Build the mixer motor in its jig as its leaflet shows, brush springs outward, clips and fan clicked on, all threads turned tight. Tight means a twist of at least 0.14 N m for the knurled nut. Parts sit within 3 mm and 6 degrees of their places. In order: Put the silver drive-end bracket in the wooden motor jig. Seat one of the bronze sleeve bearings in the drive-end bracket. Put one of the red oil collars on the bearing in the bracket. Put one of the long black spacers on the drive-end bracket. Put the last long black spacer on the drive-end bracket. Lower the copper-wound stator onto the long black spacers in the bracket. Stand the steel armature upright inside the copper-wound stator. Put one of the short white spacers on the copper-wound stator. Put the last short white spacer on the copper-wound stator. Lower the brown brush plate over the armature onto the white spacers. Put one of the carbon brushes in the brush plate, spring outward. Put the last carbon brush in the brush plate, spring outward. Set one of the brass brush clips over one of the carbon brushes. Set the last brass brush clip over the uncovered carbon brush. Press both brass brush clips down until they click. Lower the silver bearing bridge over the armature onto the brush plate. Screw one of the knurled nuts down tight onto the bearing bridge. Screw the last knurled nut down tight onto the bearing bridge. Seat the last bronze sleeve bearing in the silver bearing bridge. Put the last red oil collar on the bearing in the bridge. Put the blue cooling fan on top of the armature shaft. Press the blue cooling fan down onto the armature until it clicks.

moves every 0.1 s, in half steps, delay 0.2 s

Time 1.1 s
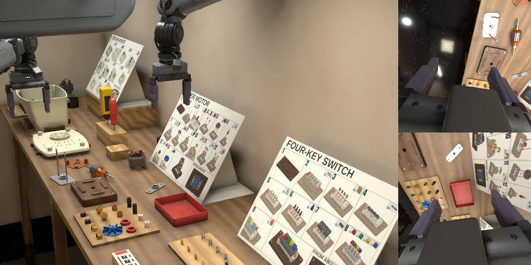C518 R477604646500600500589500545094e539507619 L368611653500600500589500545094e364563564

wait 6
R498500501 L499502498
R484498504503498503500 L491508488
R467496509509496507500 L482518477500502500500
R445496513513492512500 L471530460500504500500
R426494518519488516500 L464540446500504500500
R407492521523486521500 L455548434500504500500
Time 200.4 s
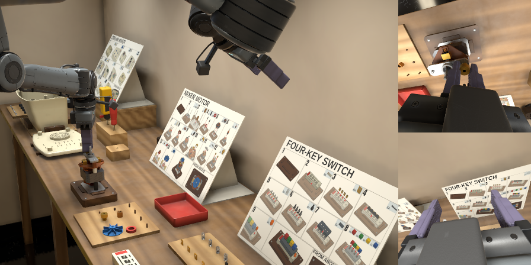C518 R538560546566565536541509409094e516516444 L410642654499600499508501600019e375563576

L500500500500608500500
L500500502502608500500
L500500502502608500500
L500500502500608500500
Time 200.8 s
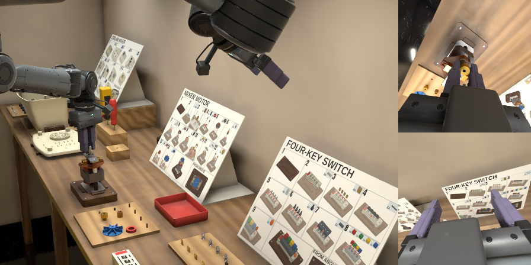C518 R538560546566565536541509409094e516516444 L410642654499600500576500565019e370563577

L500500502500608500500
L500500502500610500500
L500500502500610500500e472496535
L502500502502608500500
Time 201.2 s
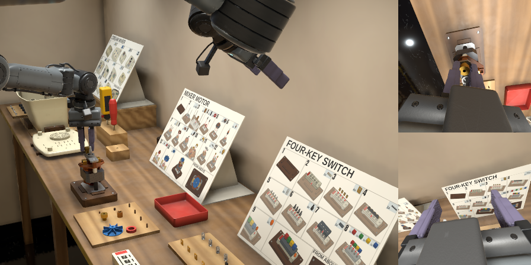C518 R538560546566565536541509409094e516516444 L410642654500600500599500488019e365563581

L502500502502608500500
L502500502500610500500
L502500502500608502500
L502500500502608500500
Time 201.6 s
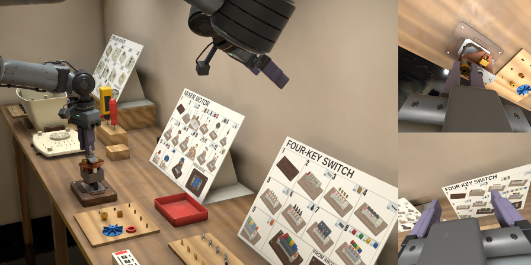C518 R538560546566565537541509409094e516516444 L410642654501600500559500419019e359562590

L502500500500608500500
L502500500500608500500
L502500498500608500500
L502500498500608500500
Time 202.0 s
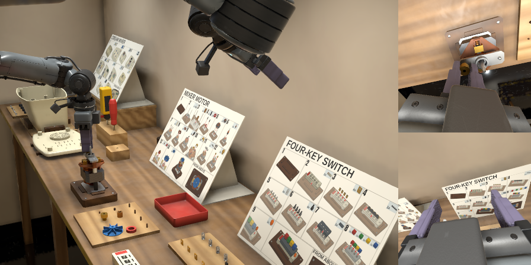C518 R538560546566565537541509409094e516516444 L410642655501600500471500404019e353557603

L502500498500606500500
L502500498500606500500
L502500496500608500500e488474541
L500500496500608500500
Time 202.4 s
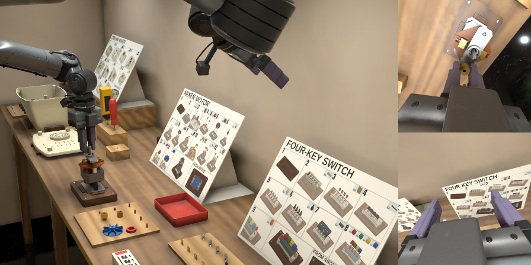C518 R538560546566565537541509409094e516516444 L410642655501600500415500447019e349550615

L500500496500608500500
L500500496500602500500
L498500498500578500500
L498500500500550500500
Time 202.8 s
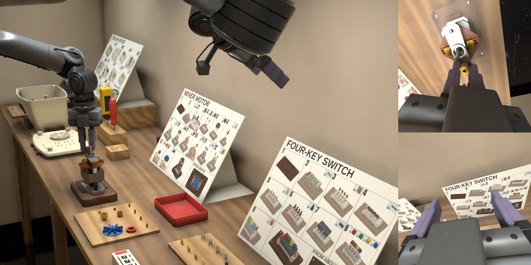C518 R538560546567565537541509409094e516516444 L411642654500600500403500525019e347544624

L500500502500536500500
L500500502500536500500e502494506
L500500500500536500500
R500500500 L500500500500542500500
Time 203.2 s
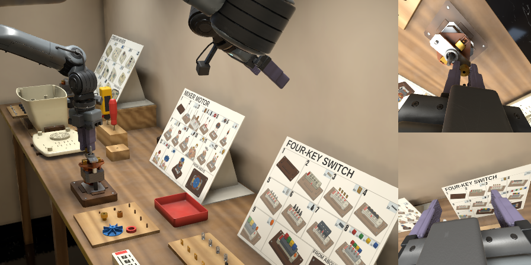C518 R538560546566565536541509409094e516516444 L410642654500600499419501558018e347542627

L500500500500568500500
L500500500500594500500
L500500500500606500500
L500498500500602500500e505482520
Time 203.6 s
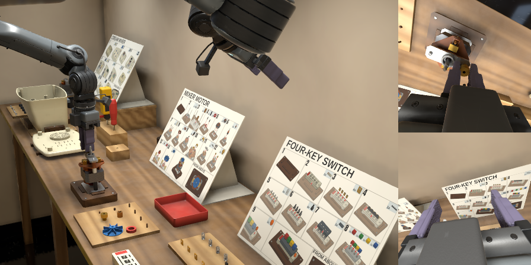C518 R538560546566565536541509409094e516516444 L410642654500600499453500588019e348538631

L500498498500572500500
L500500498500542500500
L502500498498530500500
L502500498498526500500
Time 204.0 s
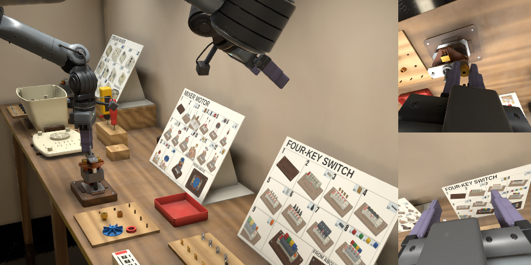C518 R538560546566565537541509409094e516516444 L410642655499600500510500599019e349535634

L500500498500526500500
L500500498500524500500
L500500498500514500500
hold
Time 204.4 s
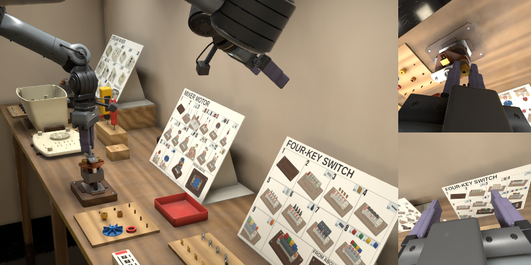C518 R538560546566565537541509409094e516516444 L410642655499600500527500596019e349534635

L500500498498502500500
hold
hold
L500500496500512500500
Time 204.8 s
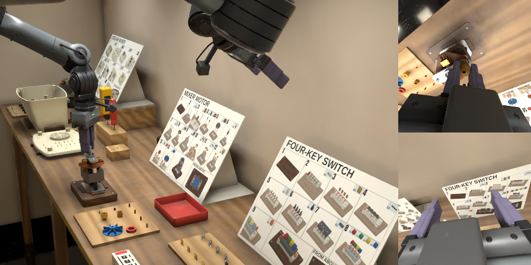C518 R538560546566565536541509409094e516516444 L410642655499600500529500596019e350534636

L500500498500524500500
L500500498498530500500
L500500498498528500500
L500500498500518500500
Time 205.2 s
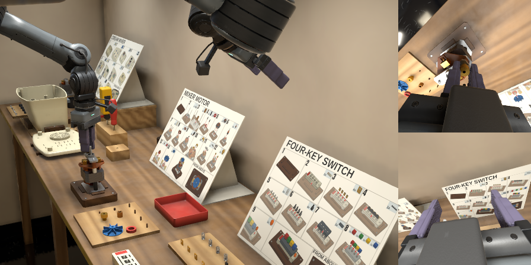C518 R538560546566565536541509409094e516516444 L410642655499600500545501589019e350533636

hold
hold
L498500498500500500510
L498500498500500500507
hold
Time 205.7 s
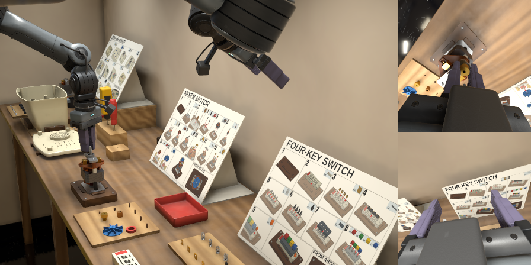C518 R538560546566565536541509409094e516516444 L410642655499600500549500587018e350533637

hold
L500496500
L500482500
L500468500
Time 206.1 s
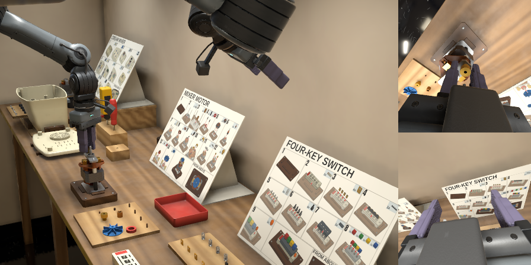C518 R538560546566565536541509409094e516516444 L410641654499600500549500587025e350533637

L502458498500492500500
L504456490500478500500
L507472478498450500500
L509490470498422500506
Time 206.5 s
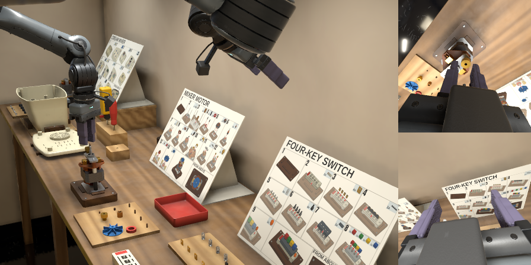C518 R538560546566565537541509409094e516516444 L411632653500600500537500593025e347530638

L514498465500408500500e497530474
L516500463500404500500
L514502461500404500500
L516502463500402500500
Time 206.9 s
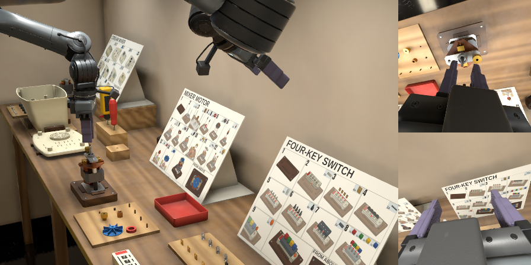C518 R538560546566565536541509409094e516516444 L414632645500600499469501595031e346535634

L514506463500402500500
L514512461500402500500
L514522461500402500500e506540452
L514530461500404500500e507544446
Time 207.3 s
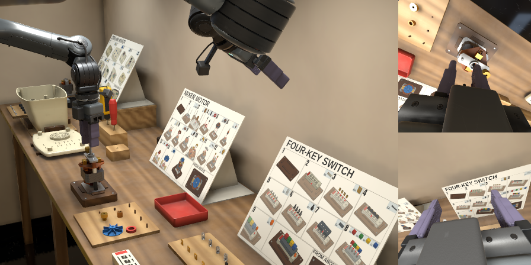C518 R538560546566565536541509409094e516516444 L416633637500600500417501556031e346541627

L514534461500404500500e507540444
L514532463500404500500e507538440
L514534463500404500500
L514534463500404500500
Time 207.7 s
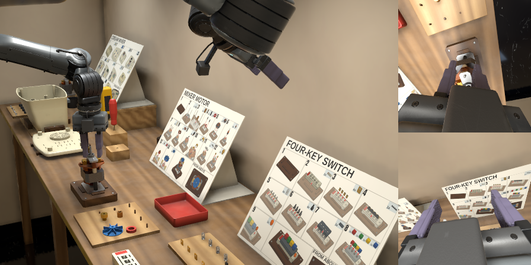C518 R538560546566565536541509409094e516516444 L420640629501600499401500485031e347550614

L516532463502402500500
L514532463502404500500
L514534461500404500500
L514534461500404500500
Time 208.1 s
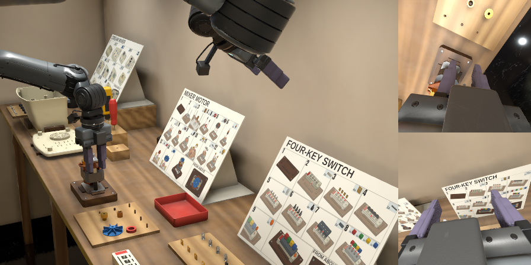C518 R538560546566565536541509409094e516516444 L423649619500600500445500417031e349557600

L514534463500404500500
L514534463500404500500
L514532463502404500500
L514532461502404500500
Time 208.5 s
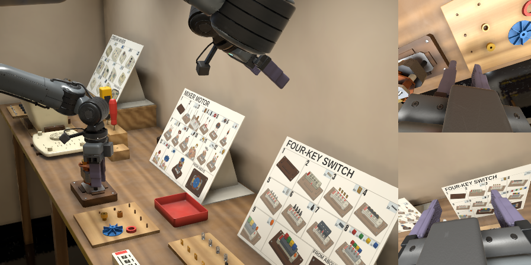C518 R538560546566565536541509409094e516516444 L426656612500600499507499400031e351561585

L514532461502404500500
L516532463500406500500
L514528469500416500500
L511524473502430500500
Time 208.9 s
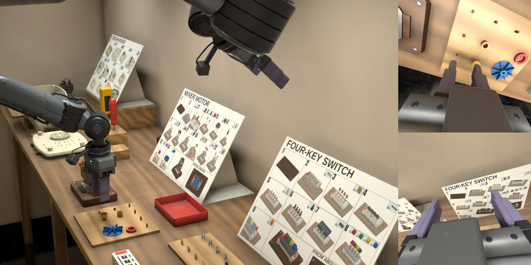C518 R538560546566565536541509409094e516516444 L429663603500600499573500432031e357563573

L507518480502450500500
L505510486500470500500
L502504496500486500500
L500502500502496500500
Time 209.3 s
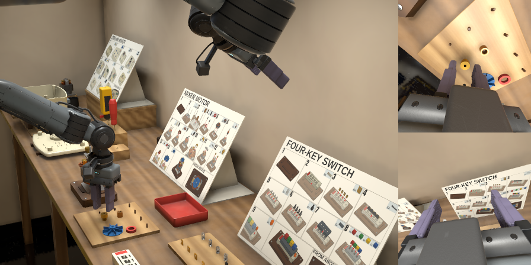C518 R538560546567565536541509409094e516516444 L431667599500600499594500466031e362563567

hold
hold
L500510498
L500520498
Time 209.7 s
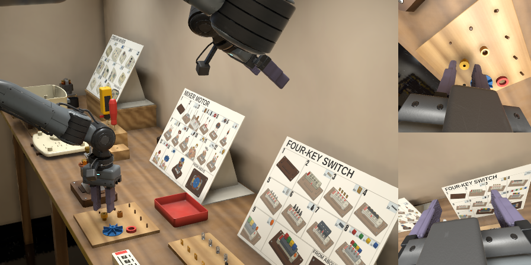C518 R538560546566565536541509409094e516516444 L431667599500600500595500468031e362563566

L502522500
L502518502
L500512500
hold
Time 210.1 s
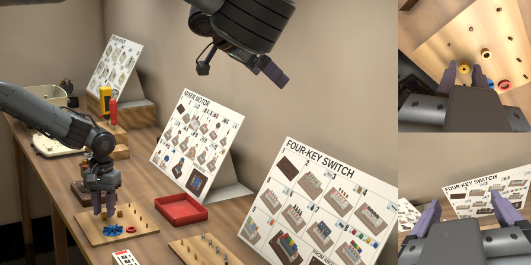C518 R538560546567565536541509409094e516516444 L431672599500600500595500468031e365563568

hold
L500498500500500500478
hold
hold
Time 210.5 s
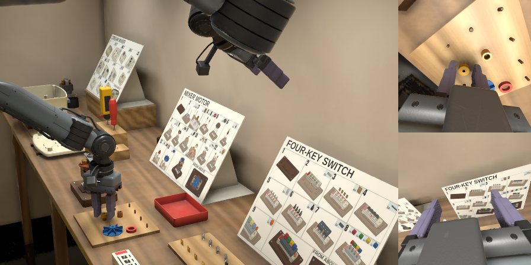C518 R538560546566565536541509409094e516516444 L431672598500600500595500468031e365563568

hold
hold
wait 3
L500486502
L498470506500496500500
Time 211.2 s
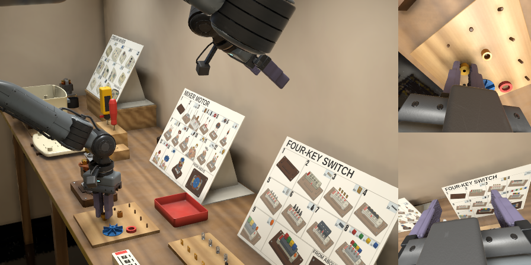C518 R538560546566565536541509409094e516516444 L431672598500600500595500468019e365563568

L495462516500482500500
L491460526500464500500
L488458537500446500500
L486458547500436500500
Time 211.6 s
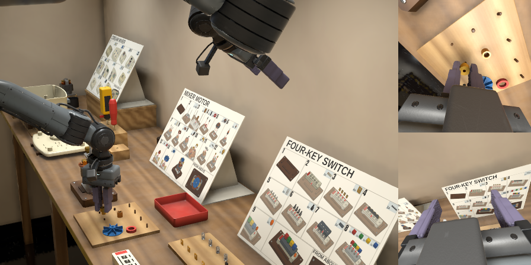C518 R538560546566565537541509409094e516516444 L430665601500600500597500477019e362563564

L486458551500434500500
L484458551500434500500
L484458551500432500500
L486458551500432502500
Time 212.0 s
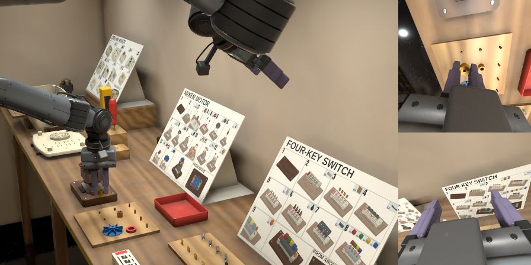C518 R538560546566565537541509409094e516516444 L427656611500600500597500525019e364562559

L486456551500432502500
L486456551502432502500
L484458551502434502500
L484460551500434500500
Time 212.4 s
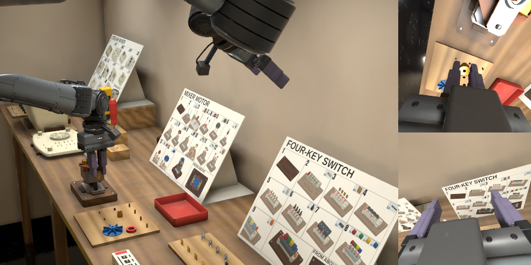C518 R538560546566565537541509409094e516516444 L423646623500600500571500571019e369562559

L484462551500434500500
L486466549500436500500
L488480543500444502500
L490496532500458502500
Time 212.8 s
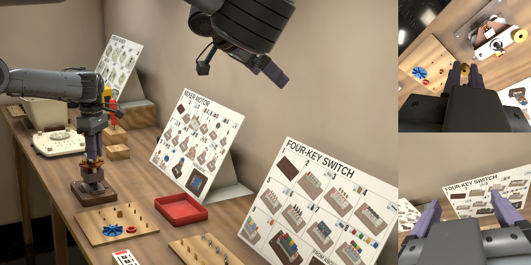C518 R538560546566565537541509409094e516516444 L420637634500600500527500596019e373563565

L493512518500476500500
L498520506
L500516500
hold
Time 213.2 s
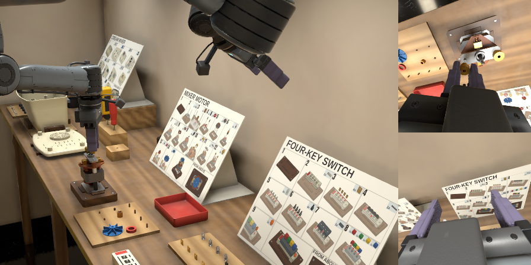C518 R538560546566565536541509409094e516516444 L418638640500600499500501600019e378563567

hold
hold
hold
L498502498500500502500
L498506498
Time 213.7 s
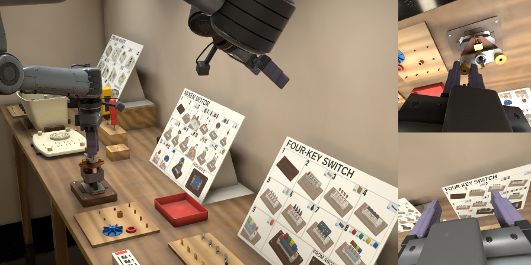C518 R538560546566565536541509409094e516516444 L418639640500600500500500600019e379563567

L498508500
L500508500
L500508500
L500506500
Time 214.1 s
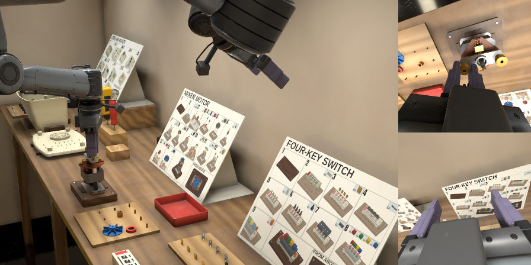C518 R538560546566565536541509409094e516516444 L417640639499600500500500600019e379563567

hold
hold
L498502498500530500500
L498502498500564500500
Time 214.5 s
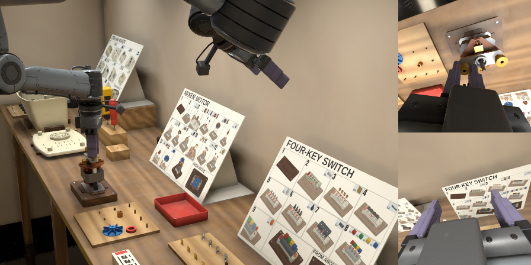C518 R538560546566565536541509409094e516516444 L418641640499600500500500600019e380562566

L498502498500586500500
L498502498500600500500
L498502498500606500500
L500502498500606500500
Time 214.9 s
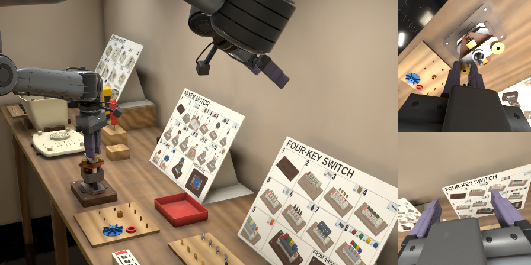C518 R538560546566565537541509409094e516516444 L418641640500600500557500582019e373563567

L500502498500606502500
L500502498500606502500
L500502498500606500500
L500502498500606500500
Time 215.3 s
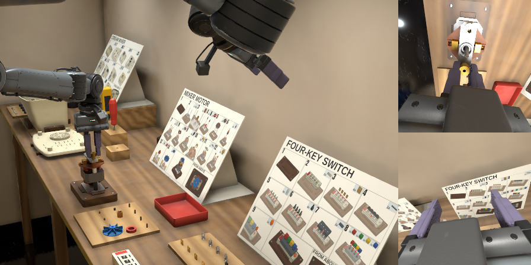C518 R538560546566565537541509409094e516516444 L418641640500600501599500516019e366563568

L500502498500604500500e475500523
L500502498500604500500
L500502498500604500500
L500502498500604502500
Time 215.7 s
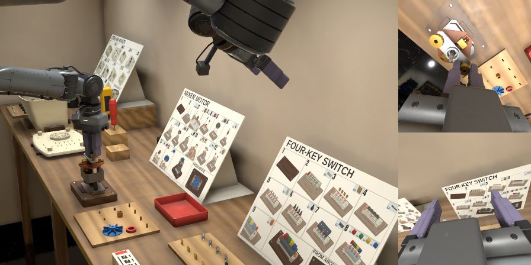C518 R538560546566565537541509409094e516516444 L417641640501600501573500432018e361563572

L500502498500604502500
L500502498500604500500
L500502498500604500500
L502502498500604500500
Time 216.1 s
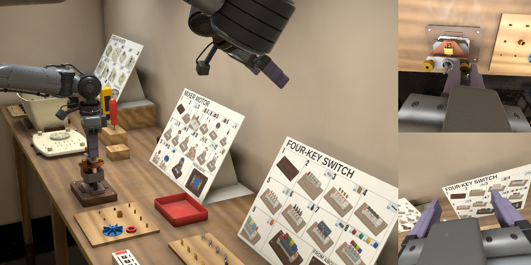C518 R538560546566565537541509409094e516516444 L417641640501600500512500401018e358563580

L502502498500604500500
L502502498500602500500
L502502498500604500500
L500502498500604500500
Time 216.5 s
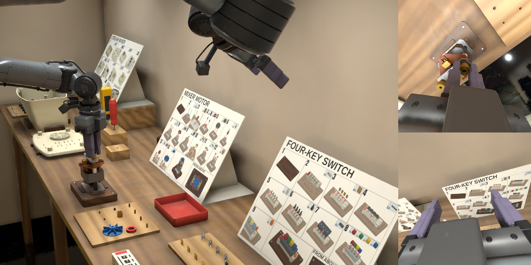C518 R538560546566565537541509409094e516516444 L417641640500600500437501423018e354560592

L500502496500604500500e485476561
L500502496500604500500
L500502496498604500500
L500502496498602502500e496474552
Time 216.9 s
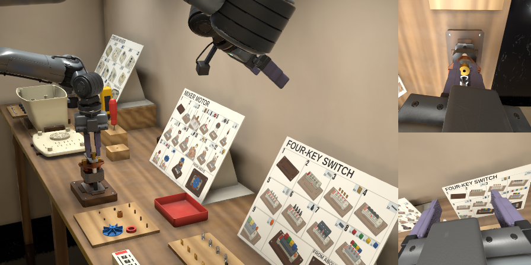C518 R538560546566565537541509409094e516516444 L417641640501600500400501492018e349555607

L500502496500602500500
L500502498500604500500
L500502498500604500500e502476540
L500502496500604500500
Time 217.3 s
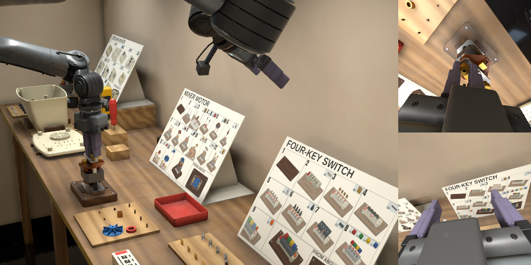C518 R538560546566565537541509409094e516516444 L417641640500600500425500566018e348548618

L500502498500604500500
L500502498500604500500
L500502498500604500500e507478528
L500502498500602502510
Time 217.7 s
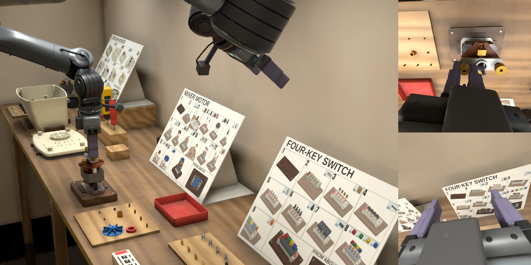C518 R538560546567565537541509409094e516516444 L417641640500600500495500600018e349542627

L500502498500590502507
L500502498500574500500
L500502498500542500500
L500502498500514500500
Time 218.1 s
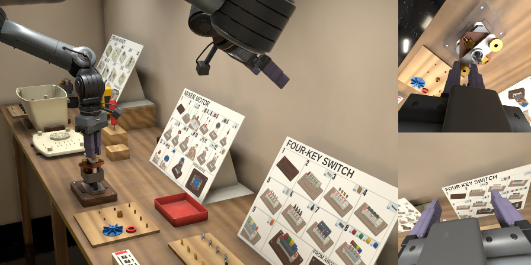C518 R538560546566565537541509409094e516516444 L417641640499600500560500580018e351538632

hold
hold
hold
hold
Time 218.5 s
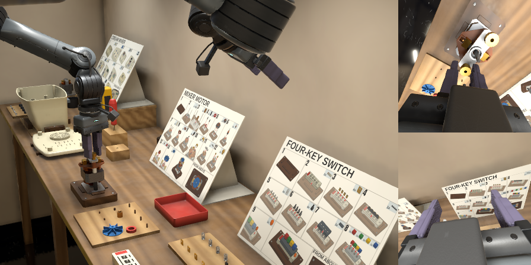C518 R538560546566565536541509409094e516516444 L417641639499600500565500576025e351538632

L500500500500468500500
L500500500500434500500e493518480
L500500498500414500500
L500500500500402500500
L500500502500396500500
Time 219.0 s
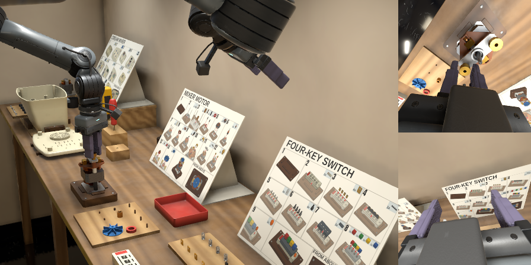C518 R538560546566565536541509409094e516516444 L417641639499600500536500593025e350541629

L500500500500396500500e494526464
L500500498500396500500
L500502498500396500500
L500500502500396500500e500528458
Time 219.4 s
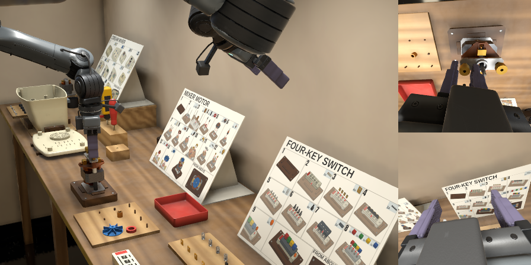C518 R538560546566565537541509409094e516516444 L418641639500600499459501591025e349546622

L500500502500396500500
L500500500500396502500
L500500500502396502500e509528446
L502500500502396500500
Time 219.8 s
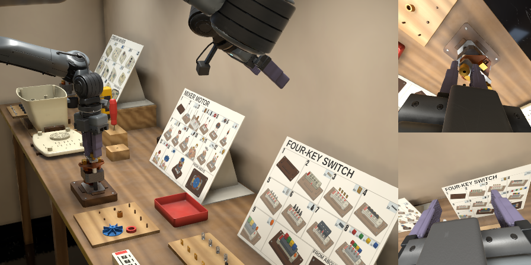C518 R538560546566565536541509409094e516516444 L417641639500600499406501534025e349552612

L500502498500396500500
L500500502500396500500e517526437
L500500500500396500500
L500500498500396500500
